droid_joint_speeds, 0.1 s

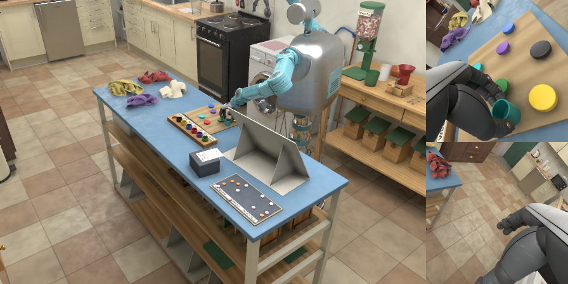R joints 114 38 -55 89 75 -113 44, 489 -231 487, 0 0 -100, 100 0 0, 96, tips 15 -12 123, 21 106 124, 4 106 125. L joints 84 118 -118 132 42 -26 38, 266 454 41, 0 0 -100, -100 0 0, 29, tips 15 -25 124, 24 -68 126, 7 -69 126. Torso joints 368. Base. Camera -790 1971 1090, 51 -67 -55, -79 -61 0

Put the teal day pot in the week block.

[0.00, 0.00, 0.00, 0.00, 0.00, 0.00, 0.00, 0.00, 0.000, 0.000, 0.000, 0.000, 0.000, 0.000, 0.000, 0.000, 0.000, -0.03, 0.01, 0.07, 0.02, 0.05, -0.02, -0.02, 0.87, 0.008, -0.099, -0.037, -0.009, 0.043, -0.016, -0.009, 0.032, -0.015, 0.000, 0.000, 0.000, 0.00]
